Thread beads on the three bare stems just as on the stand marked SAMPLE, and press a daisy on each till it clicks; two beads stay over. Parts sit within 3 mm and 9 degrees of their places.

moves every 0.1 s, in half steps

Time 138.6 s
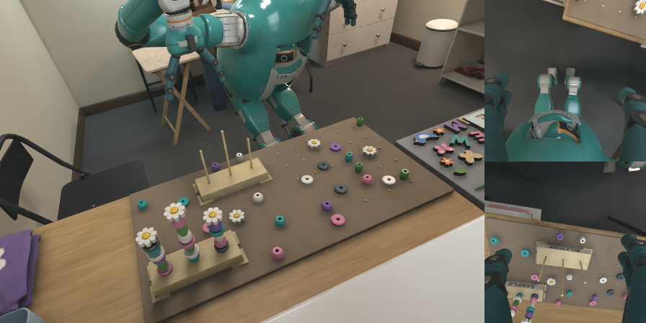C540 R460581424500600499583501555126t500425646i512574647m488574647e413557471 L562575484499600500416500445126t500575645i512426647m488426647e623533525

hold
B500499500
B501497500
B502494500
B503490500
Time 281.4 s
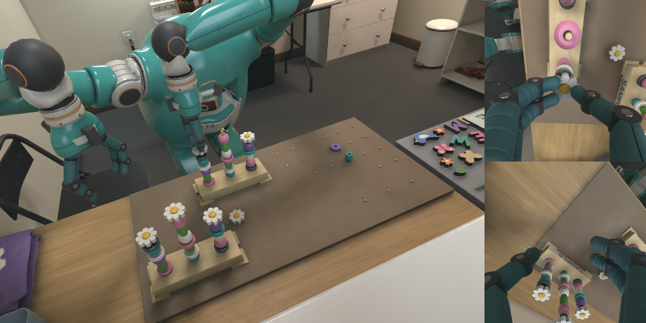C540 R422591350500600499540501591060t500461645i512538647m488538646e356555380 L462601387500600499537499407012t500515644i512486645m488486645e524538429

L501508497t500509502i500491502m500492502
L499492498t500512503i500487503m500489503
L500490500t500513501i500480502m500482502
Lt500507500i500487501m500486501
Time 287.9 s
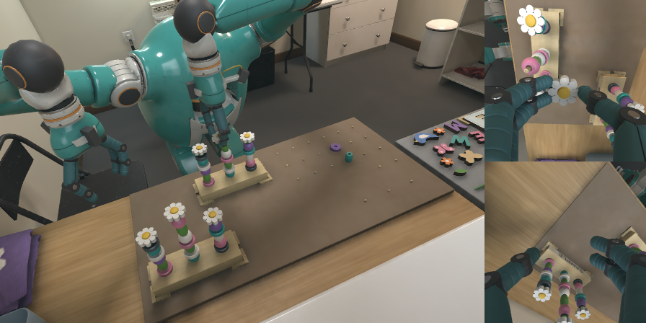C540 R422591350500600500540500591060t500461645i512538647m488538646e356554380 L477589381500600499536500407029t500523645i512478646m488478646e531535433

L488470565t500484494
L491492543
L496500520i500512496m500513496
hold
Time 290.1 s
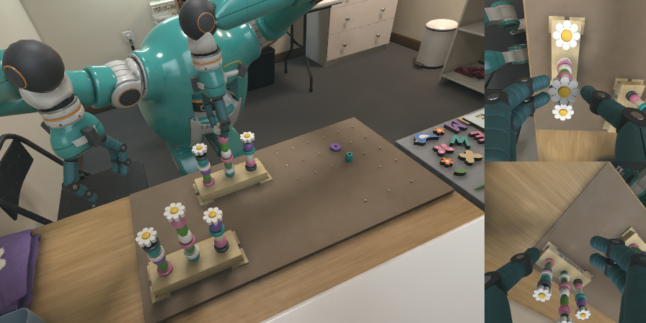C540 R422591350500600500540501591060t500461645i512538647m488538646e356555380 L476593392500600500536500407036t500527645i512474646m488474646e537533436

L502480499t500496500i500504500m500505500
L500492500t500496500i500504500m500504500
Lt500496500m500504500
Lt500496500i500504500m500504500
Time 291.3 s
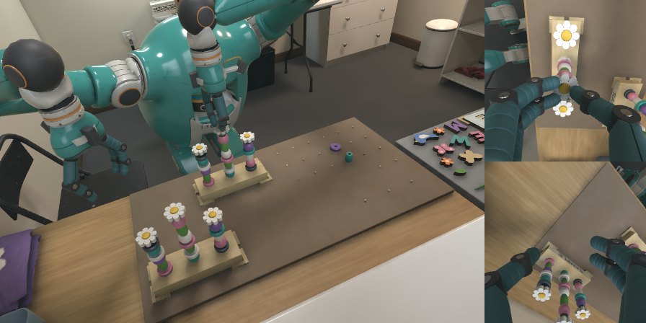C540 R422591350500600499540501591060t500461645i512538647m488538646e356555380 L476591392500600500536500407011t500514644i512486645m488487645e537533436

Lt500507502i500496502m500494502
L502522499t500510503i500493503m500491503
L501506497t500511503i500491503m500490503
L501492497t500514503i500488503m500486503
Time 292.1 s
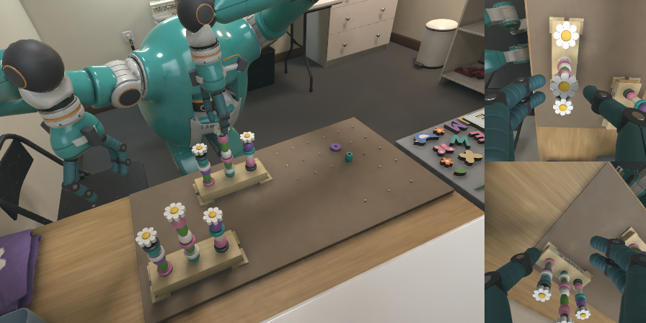C540 R422591350500600500540501591060t500461645i512538647m488538646e356555380 L476590392500600500536500407045t500530646i512469647m488468647e536532437

L500514500i500504499
L500526500t500495500i500505500m500504500
L500522500t500495500i500505500m500505500
Lt500495500i500505500m500505500
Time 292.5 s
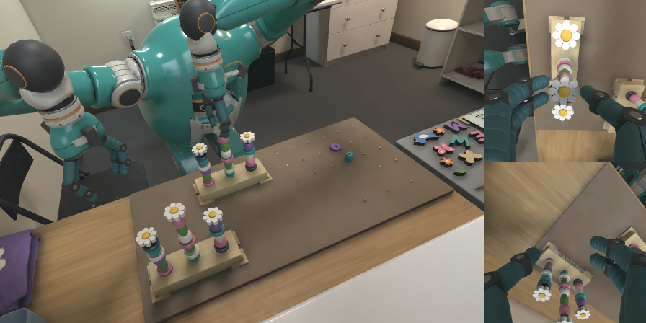C540 R422591350500600500540501591060t500461645i512538647m488538646e356555380 L476594392500600500536500407035t500526646i512474647m488473647e537534436

L500502500t500496500i500505500m500505500
Lt500495499i500503499m500503499
Lt500487495i500509497m500509497
Lt500480492i500514495m500514495
Lt500483493i500512496m500512496
L500496500t500483494i500513496m500513496
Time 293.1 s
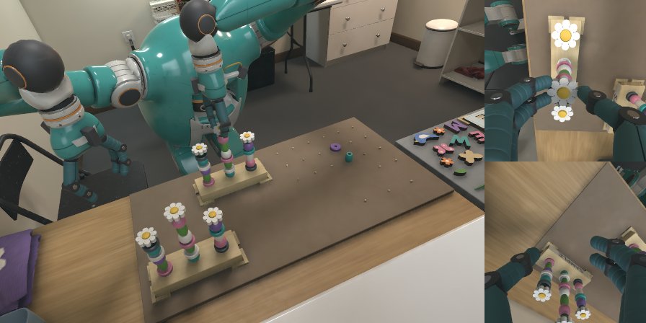C540 R422591350500600500540501591060t500461645i512538647m488538646e356555380 L476594392500600500536500407029t500523645i512477646m488477646e537534436

L500492500
Lt500483494
hold
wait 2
L500500500t500491497i500507498m500507498
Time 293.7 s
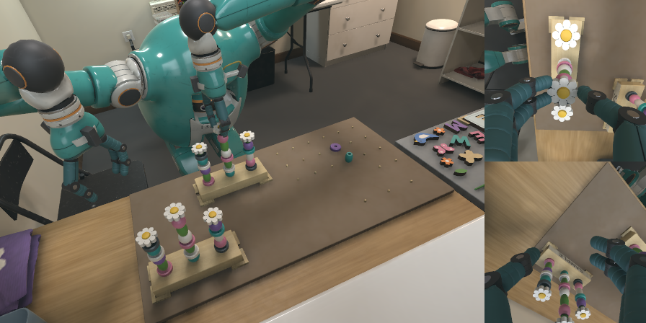C540 R422591350500600500540501591060t500461645i512538647m488538646e356555380 L476594392500600500536500407028t500522645i512477646m488477646e537534436

L500504500t500501500i500501500m500501500
Lt500501500i500498500m500498500
Lt500502500i500497500m500497500
Lt500503500i500496500m500496500
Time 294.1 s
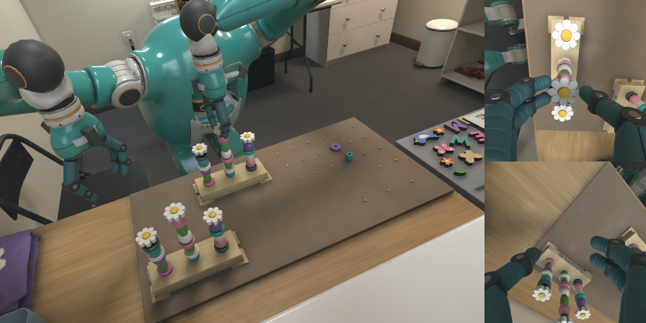C540 R422591350500600500540501591060t500461645i512538647m488538646e356555380 L476594392500600500536500407032t500525645i512476646m488475646e537534436

L501498502
L503486503
L508472506t500504500i500496500m500497500
L523458518t500511500i500489500m500490500
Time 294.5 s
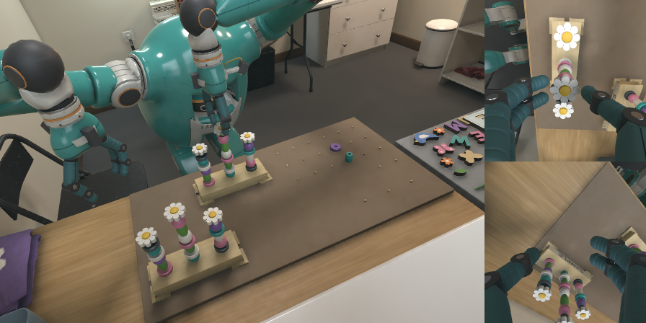C540 R422591350500600500540500591060t500461645i512538647m488538646e356555380 L477591393500600500536500407039t500528645i512472646m488472646e538533437

L540452533i500490500
L561458549
L574470558e569482561
L580484562t500502500
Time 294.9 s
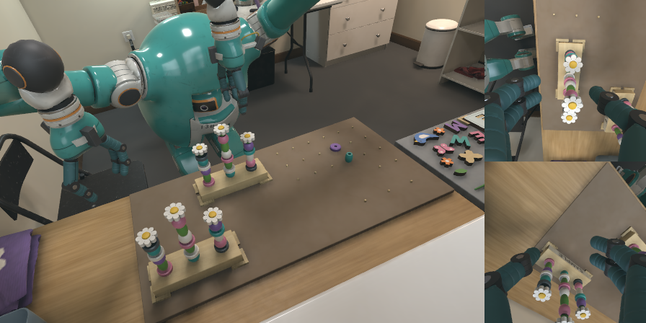C540 R422591350500600500540500591060t500461645i512538647m488538646e356554380 L489582402500600499536500407058t500538645i512463646m488463646e549529447

L580494564m500499500
L580506564
L580514564
L575526560
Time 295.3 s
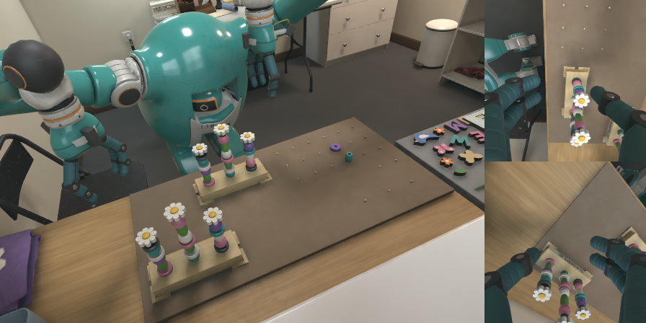C540 R422591350500600500540500591060t500461645i512538647m488538646e356554380 L507583417500600499536500407060t500539645i512463646m488463646e565531463

L563536551e551524565
L540536533
L520530516
L506518506
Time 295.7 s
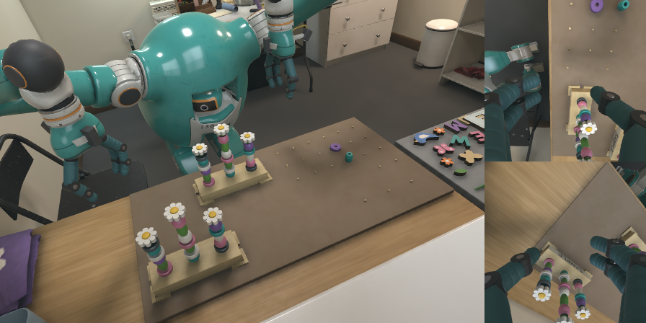C540 R422591350500600500540500591060t500461645i512538647m488538646e356555380 L516590424500600499536500407060t500539645i512463646m488462646e573536473

L503506501
hold
hold
hold
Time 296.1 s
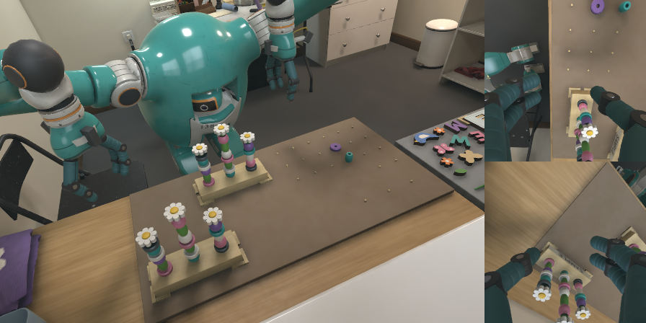C540 R422591350500600500540501591060t500461645i512538647m488538646e356554380 L517591425500600500536500407060t500539645i512463646m488462646e573536473

hold
hold
hold
hold
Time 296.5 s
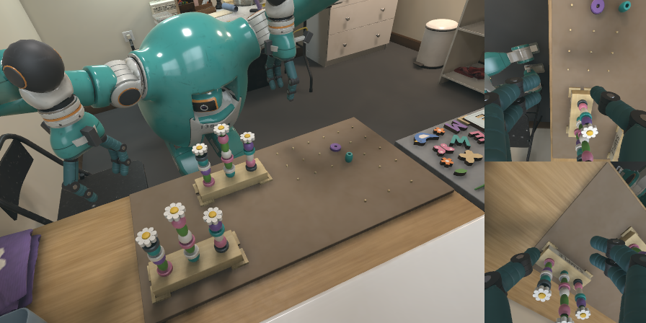C540 R422591350500600500540501591060t500461645i512538647m488538646e356554380 L516591425500600500536500407060t500539645i512463646m488462646e573536473

done
